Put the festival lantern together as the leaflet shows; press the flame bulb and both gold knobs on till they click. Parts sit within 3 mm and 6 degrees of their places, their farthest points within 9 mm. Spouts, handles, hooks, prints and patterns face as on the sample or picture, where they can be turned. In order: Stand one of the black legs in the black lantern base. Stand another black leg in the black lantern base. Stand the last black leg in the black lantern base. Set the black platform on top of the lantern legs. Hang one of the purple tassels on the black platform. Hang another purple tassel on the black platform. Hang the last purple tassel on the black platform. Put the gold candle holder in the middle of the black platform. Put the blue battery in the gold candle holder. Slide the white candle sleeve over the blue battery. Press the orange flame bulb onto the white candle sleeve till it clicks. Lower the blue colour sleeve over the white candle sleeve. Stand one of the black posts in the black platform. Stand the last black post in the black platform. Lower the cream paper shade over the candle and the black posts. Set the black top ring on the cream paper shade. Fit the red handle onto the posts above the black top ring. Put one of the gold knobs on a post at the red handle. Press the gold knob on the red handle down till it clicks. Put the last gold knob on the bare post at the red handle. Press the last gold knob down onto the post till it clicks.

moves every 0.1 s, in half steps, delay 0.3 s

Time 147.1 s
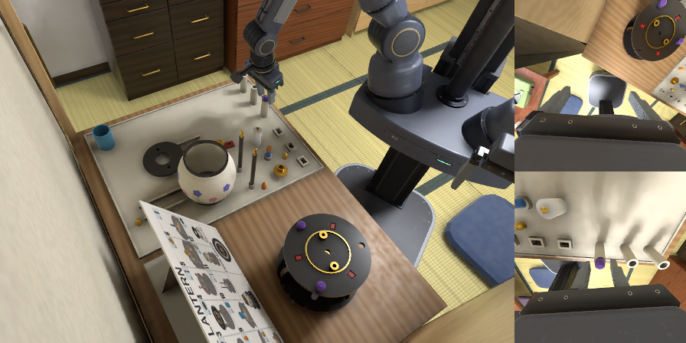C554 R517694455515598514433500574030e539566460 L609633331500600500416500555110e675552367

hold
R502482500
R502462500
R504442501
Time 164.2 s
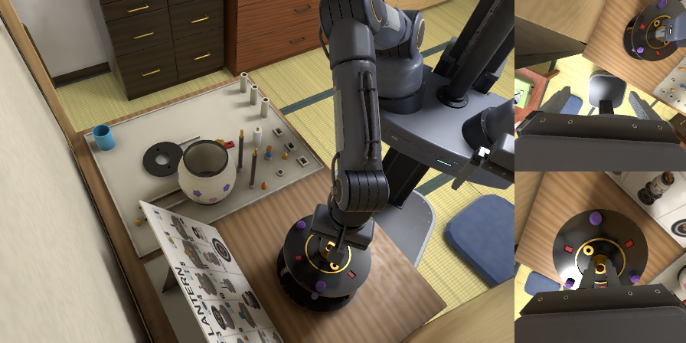C554 R549681327500600499404500529018e545587397 L609633330500600500416500555110e676552367

hold
hold
hold
hold
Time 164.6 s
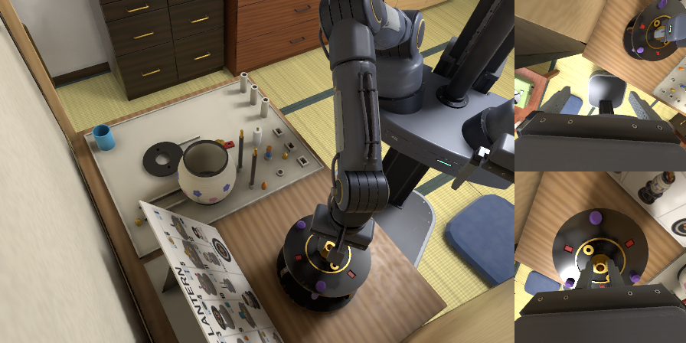C554 R549681327500600500404500529028e545588397 L609633331500600500416500555110e676552367

hold
R500484502
R499466506
R492454526e491474532
R484458551498500500504e482464550
R473482580
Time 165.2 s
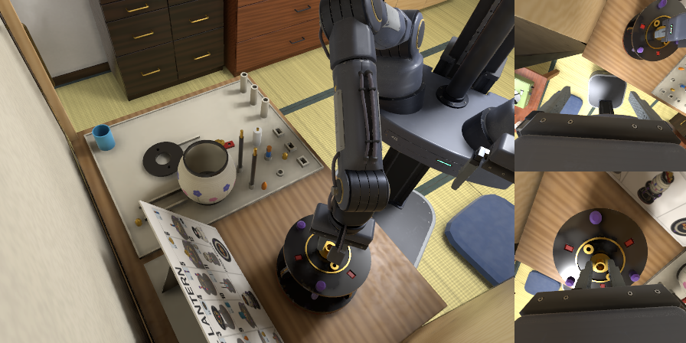C554 R549678327500600500404500529028e545586398 L609633330500600500416500555110e676552367

R469508596
R465522605
R466522603
R466522603502502500500
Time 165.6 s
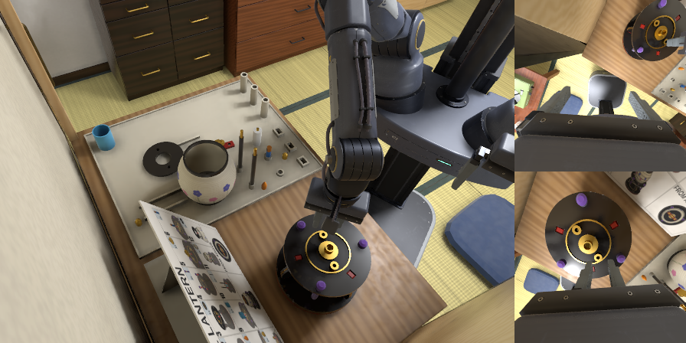C554 R545674339500600499404500529028e542580407 L609633331500600500416500555110e676551367

R467522605
R466522603
R466522603
R467522605
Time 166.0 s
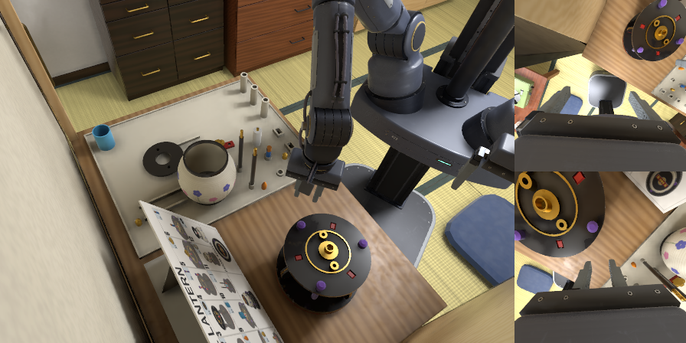C554 R537679361500600500405500530032e538574422 L609633331500600500416500555110e676552367

R467522605e494490564
R465522605e496492563
R465522605500502500500e500492559
R468522599e502494550
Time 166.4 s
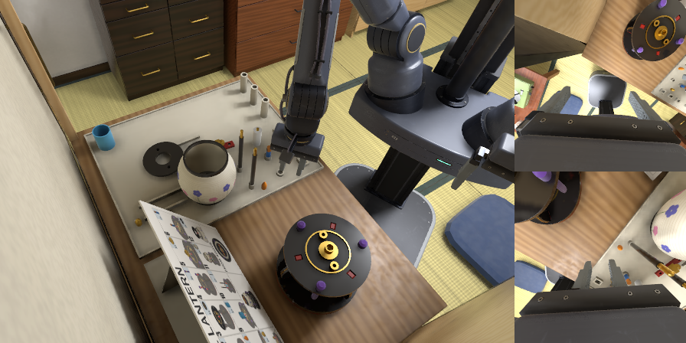C554 R530684382500600500405500530032e537570435 L609633331500600500416500555110e675552367

R471526594e499500543
R479534570e490508524
R487538543e481516505
R495532519e481516495
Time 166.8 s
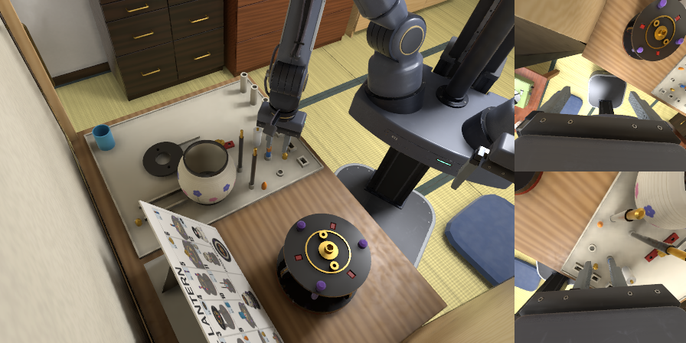C554 R522689404500600500405500531032e537568448 L609633331500600500416500555110e675552367

R499518506
R502508502
hold
hold
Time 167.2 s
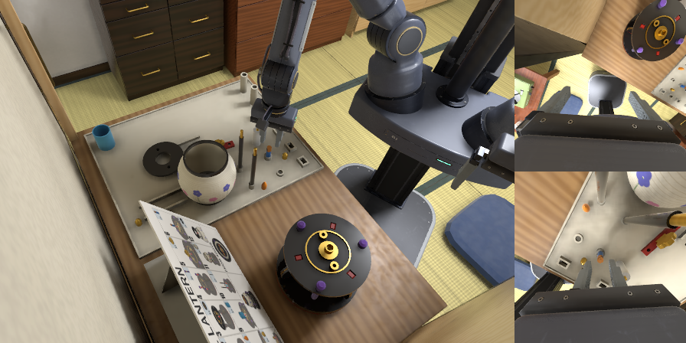C554 R520696412500600500405500531032e533571451 L609633331500600500416500555110e675552367

hold
hold
hold
R502498500
hold
R502498500
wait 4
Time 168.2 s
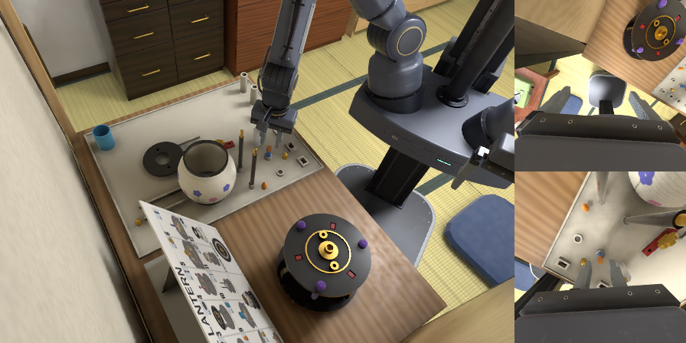C554 R520697412500600500405500531032e533571450 L609633331500600500416500555110e675552367

hold
R500510500
R500524500
R502538502
R502544502
R502536502
R502522500
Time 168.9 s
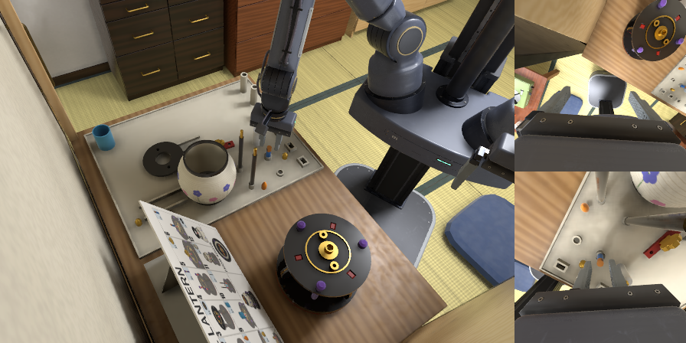C554 R520701412500600500405500531032e531574448 L609633331500600500416500555110e675552367

R502510502
hold
hold
R502498502500500502468
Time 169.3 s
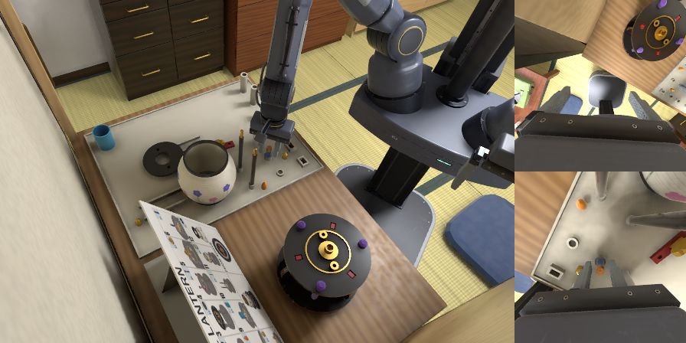C554 R520707412500600500405500531032e528577445 L609633331500600500416500555110e675552367

hold
hold
hold
hold
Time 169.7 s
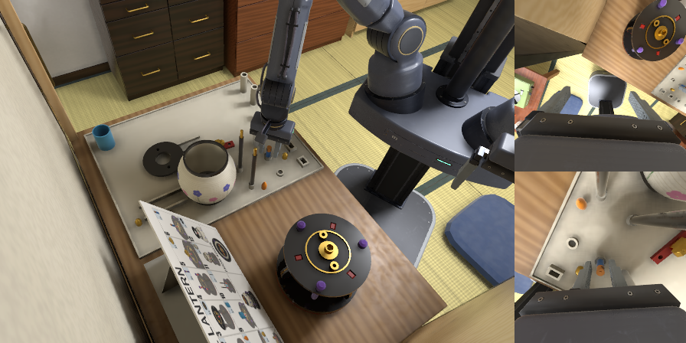C554 R520707412500600500405500531032e528577444 L609633331500600500416500555110e675552367

R502498500
hold
hold
hold
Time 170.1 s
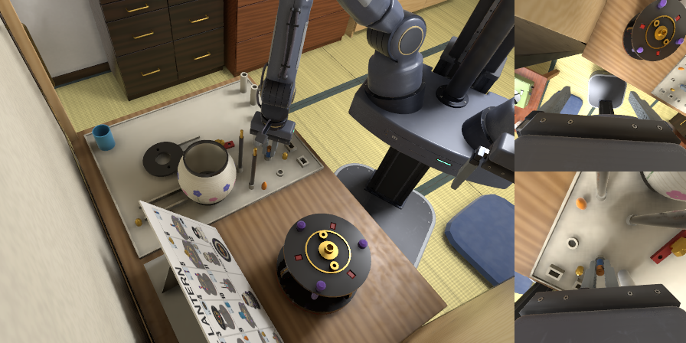C554 R520707412500600500405500531013e528577444 L609633331500600500416500555110e675552367

hold
R500486502
R500472500
R504460497
R507454491
R513448467
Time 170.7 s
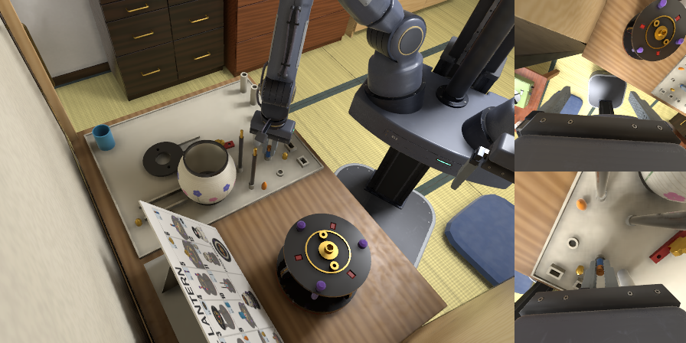C554 R519706412500600500405500531013e528577444 L609633331500600500416500555110e675552367

R522446440
R529450418
R533456407
R535460403e504504461
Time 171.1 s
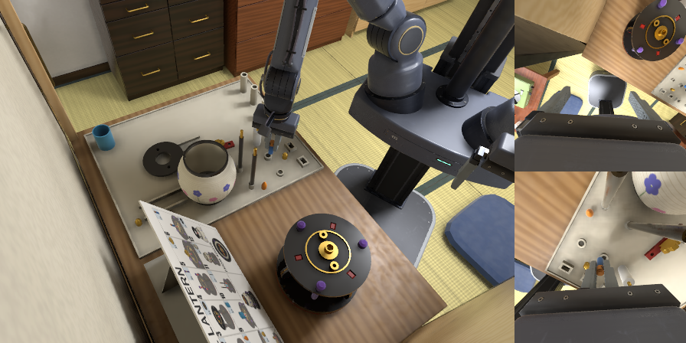C554 R522694405499600500405499531013e534570446 L609633331500600500416500555110e675552367

R537462403500498500500
R537460403
R535460403
R535460403
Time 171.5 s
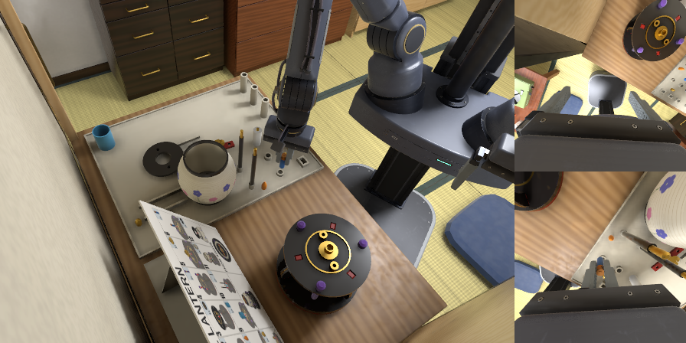C554 R529686385499600500405499530013e536570438 L609633331500600500416500555110e675552367

R535460405
R535460405498498500500
R535462405
R535460403
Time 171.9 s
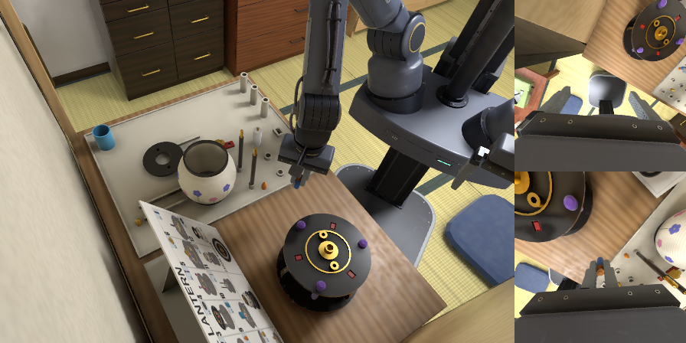C554 R535678366500600501405499530013e538571429 L609633331500600500416500555110e676552367

R533462405
R535462403
R534466409
R527488431
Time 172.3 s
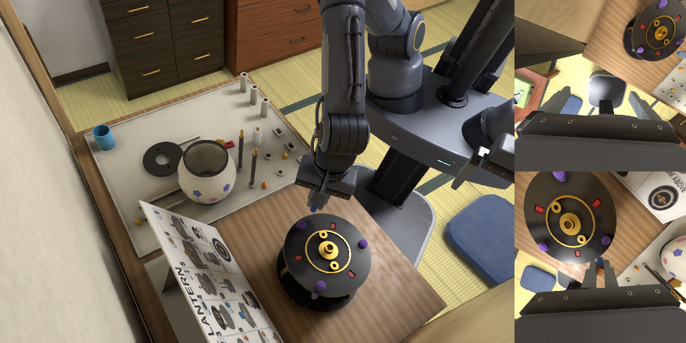C554 R543669343500600500404500529013e542575414 L609633331500600500416500555110e676552367

R517512455
R508520476
R503514491
R500506500e491510497
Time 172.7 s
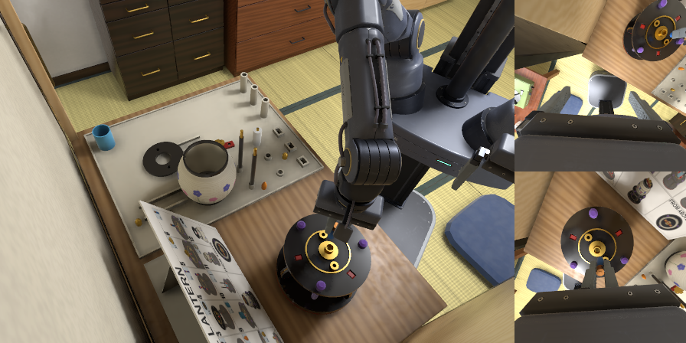C554 R548666329500600500404499529013e546580404 L609633330500600500416500555110e676552367

hold
R500500502500498500500
hold
hold
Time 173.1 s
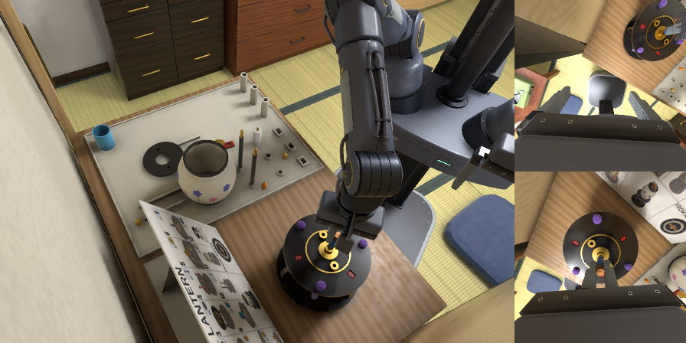C554 R549669327499600500404500529013e546583400 L609632331500600500416500555110e676552367

hold
hold
R501498504
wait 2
R500500502
hold
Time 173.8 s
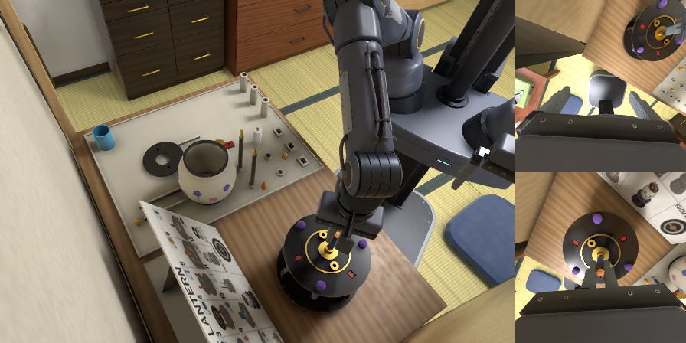C554 R549669327500600500404500528013e546583400 L609633331500600500416500555110e676552367

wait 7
R500504502
R500510502500502498500
R500514502
R500512502
R502508502
R502506502
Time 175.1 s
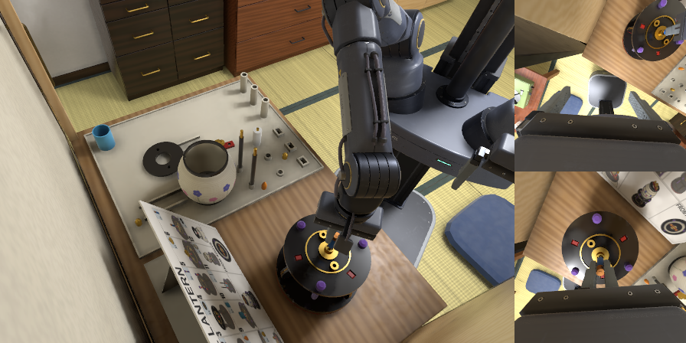C554 R549671327500600500404500529013e545584400 L609633331500600500416500555110e676552367

R502504502
hold
hold
R500498502
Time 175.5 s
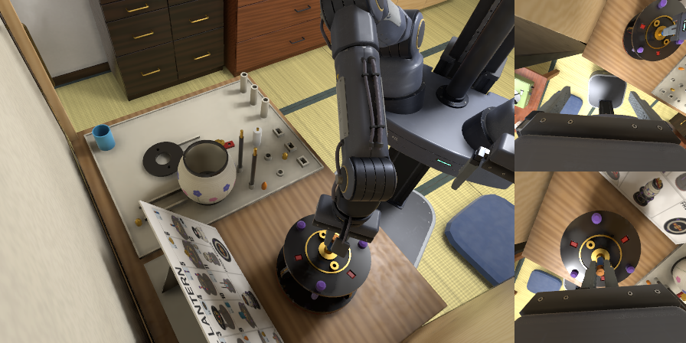C554 R549673327500600500404500529013e545585400 L609633331500600500416500555110e676552367

R500500502
R500504502
R500510502
R500514502
R502512502
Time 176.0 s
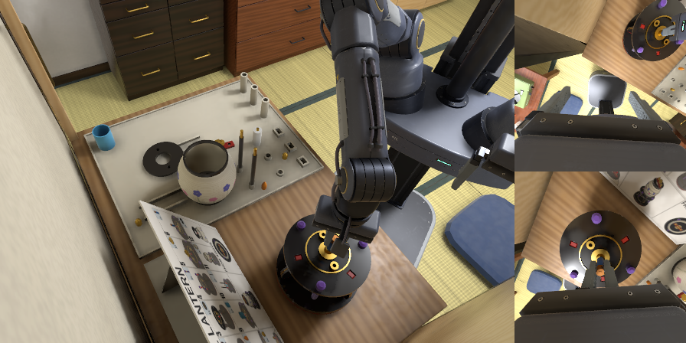C554 R549673327500600500404500529013e545585400 L609633331500600500416500555110e676552367

R502506502
hold
hold
R502502502500500500510
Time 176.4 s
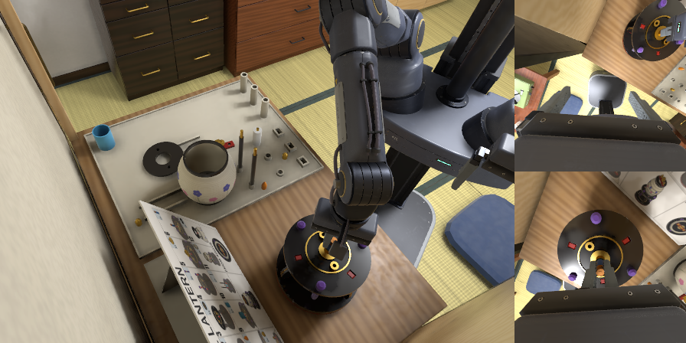C554 R549676327500600500404500529013e545586399 L609633331500600500416500555110e676552367

R502502502500500500509
hold
hold
hold
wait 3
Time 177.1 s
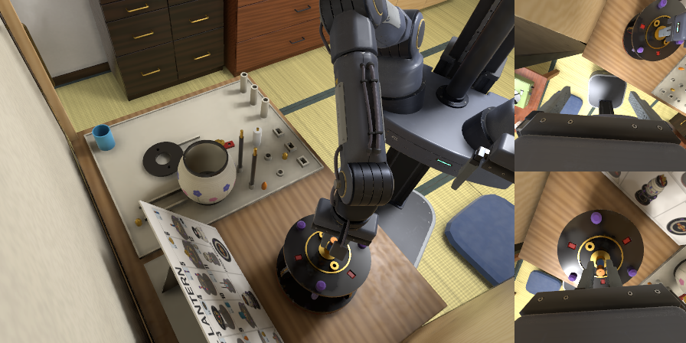C554 R549676327500600500404500529022e545586399 L609633330500600500416500555110e676552367

R500482502
R500464502
R497440509
R493432521
R481454554
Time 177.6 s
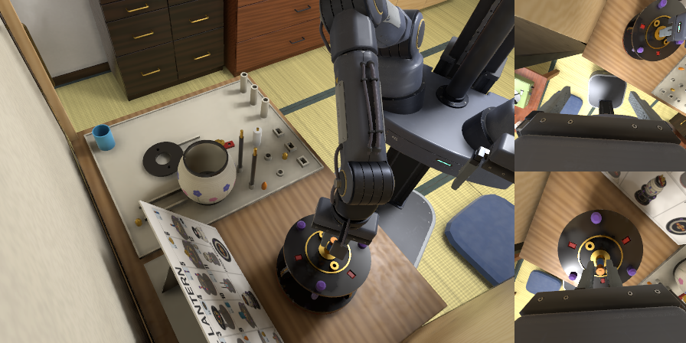C554 R549673327500600500404500529022e545584400 L609633331500600500416500555110e676552367

R470490586502500500523
R462514602
R462522602500500500500
R464524599
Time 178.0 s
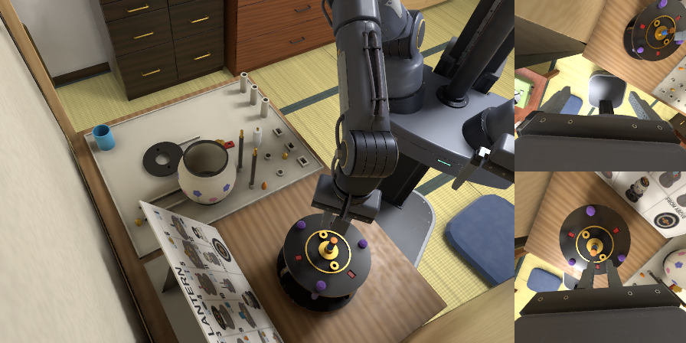C554 R545664337500600500404500529022e544576410 L609633331500600500416500555110e676552367

R464524601e482482572
R464524599
R462524602500502500500
R464524599
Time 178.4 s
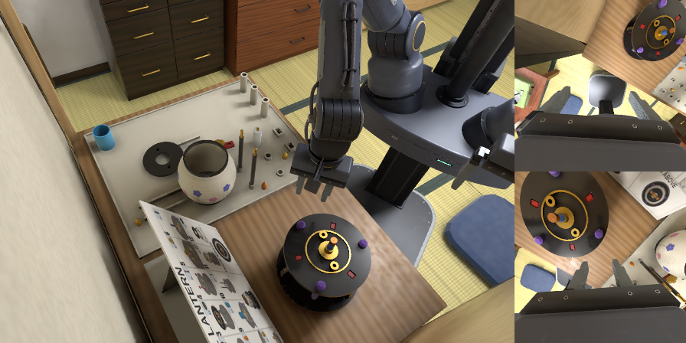C554 R537669358500600500404500529045e540571426 L609633331500600500416500555110e676552367

R464524603
R464524599
R462524602
R464524599
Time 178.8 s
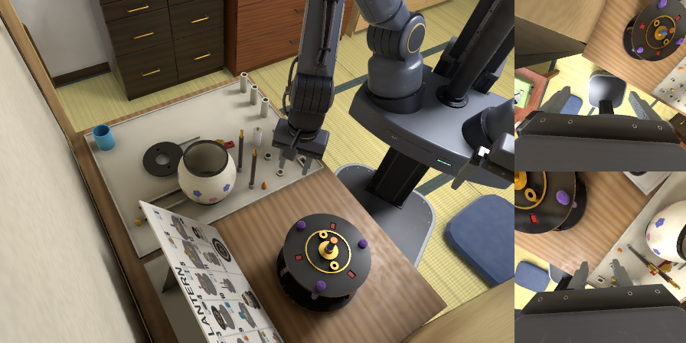C554 R529675379500600500405500530045e539567439 L609633331500600500416500555110e676552367

R464522599
R464524601
R464524601
R465526597
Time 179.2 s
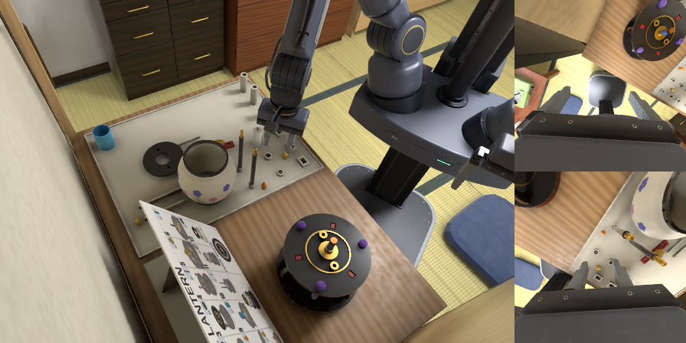C554 R521680400500600500405500530045e540565451 L609633331500600500416500555110e675552367

R468528588
R477534567500502502500
R485538543
R495530519
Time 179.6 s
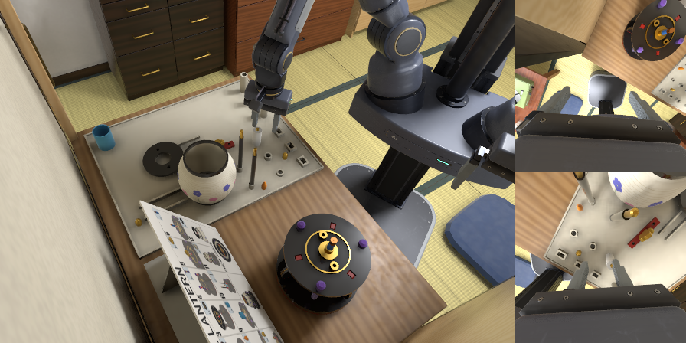C554 R513686420500600500405500530045e541565459 L609633331500600500416500555110e675552367

R499520506
R502508500
hold
hold
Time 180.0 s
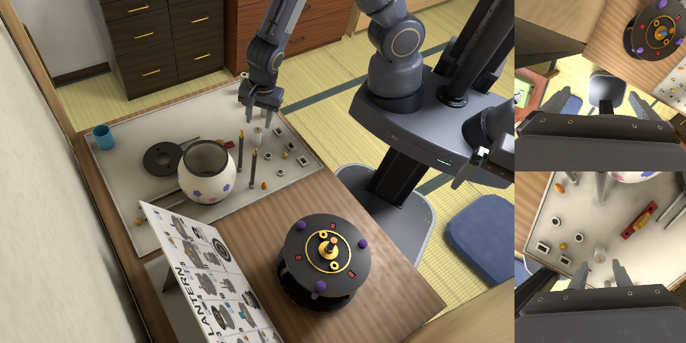C554 R511693426500600500405500531045e537568459 L609633331500600500416500555110e675552367

hold
hold
hold
R502498500
hold
R502498500
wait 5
R502514502
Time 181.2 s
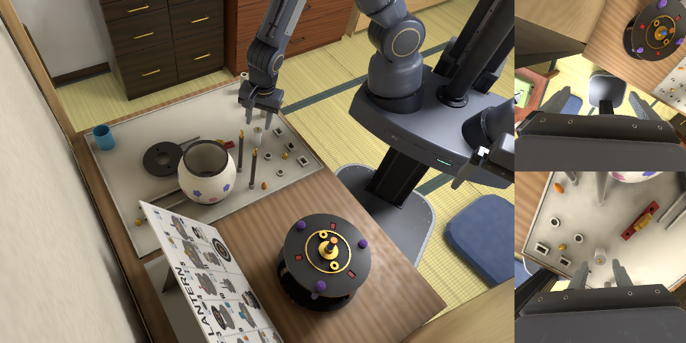C554 R511693425500600500405500531045e537568459 L609633331500600500416500555110e675552367

R502530502e475522496
R502546500
R502552500
R502544500
R502528500
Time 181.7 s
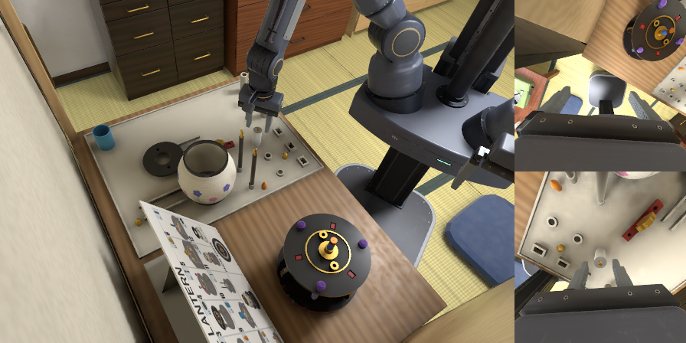C554 R511699425500600500405500531045e533572458 L609632331500600500416500555110e675551367

R502512502
hold
hold
R502498500500500500460
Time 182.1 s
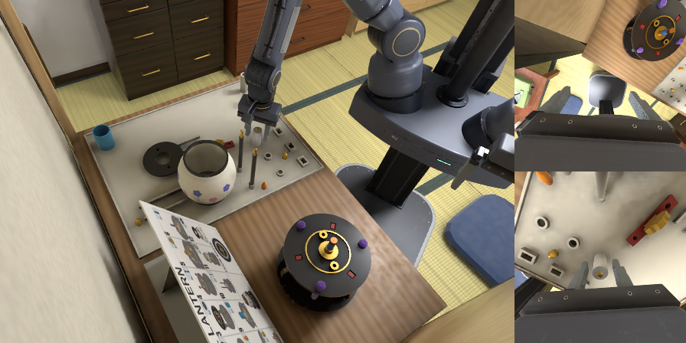C554 R511706425500600500405500531045e528576454 L609633331500600500416500555110e675552367

R502498500500500500460
R502498502500500500460
hold
R502498502500500500468
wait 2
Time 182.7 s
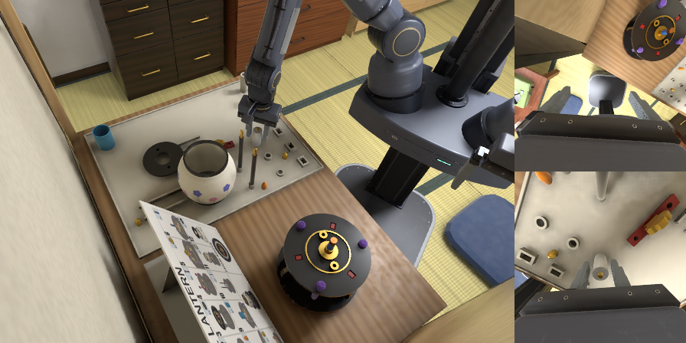C554 R511706425500600500405500531026e528576455 L609633331500600500416500555110e675552367

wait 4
R502484500
R503468495
R511452480
R517442459
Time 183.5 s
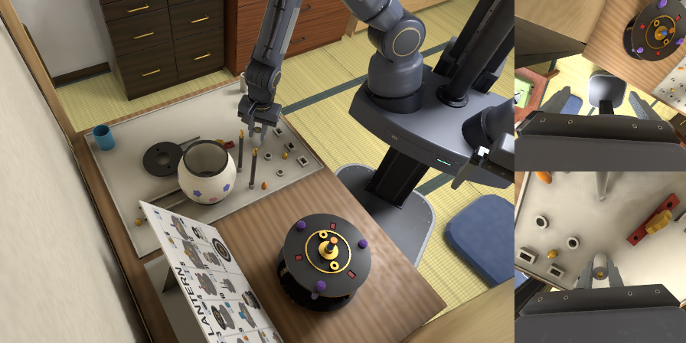C554 R511706425500600500405500531025e528576455 L609633331500600500416500555110e675552367

R526444435
R535450415
R539454406500498500500
R539454404
